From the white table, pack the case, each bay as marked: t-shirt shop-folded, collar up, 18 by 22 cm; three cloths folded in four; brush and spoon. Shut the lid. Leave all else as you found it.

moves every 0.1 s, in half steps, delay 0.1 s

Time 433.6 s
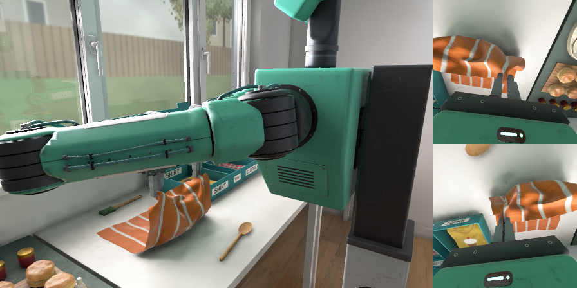C514 R486589492491599506441500419003e544526565 L457589452492599506441500419012e428534363

hold
hold
hold
R497502507497500500500 L496502505
R494506512 L491506511
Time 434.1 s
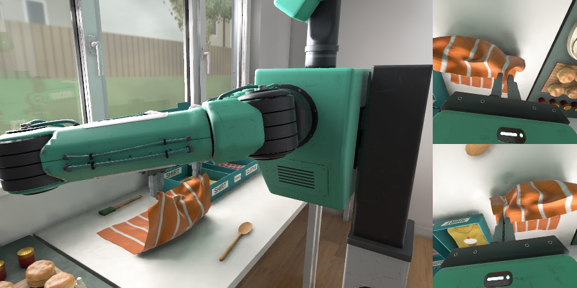C514 R485589492491599506441500419003e545527565 L457589452492599506441500419012e428534363

R490510514499498498500 L489508515499498498500
R489510515499498498500 L487508516
R488510514498500497500 L486510518499500498500
R486512515 L483512517
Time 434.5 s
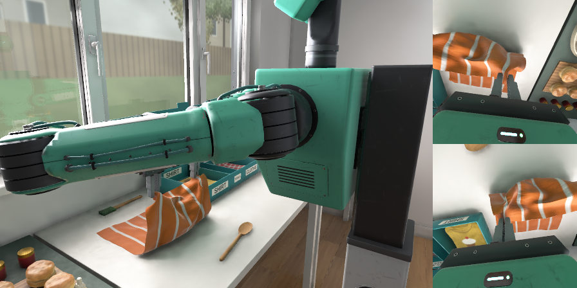C514 R483592496493600505442499419003e546528565 L454591456493600505442500419012e428535365

R483516517499500498500 L481514518499500498500
R482518520499500498500 L480516520499500498500e498502518
R479520522499500498500 L476518522499500498500
R475522523499500498500e495506496 L473522524499500498500
